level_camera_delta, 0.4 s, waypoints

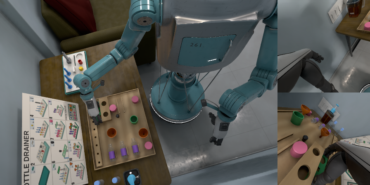R -286 947 281, 0 100 -1, 19 -1 -98, 75, tips 15 1 124, 23 91 126, 7 91 125. L 266 836 174, 0 96 28, -1 -28 96, 96, tips 15 12 123, 21 -106 124, 4 -106 125. Base. Camera 1717, -7 92 39, 100 7 0

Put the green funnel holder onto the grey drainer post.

R501494500500500502485t501513501i500494500m500495500 L500500500500500500500 B500501500
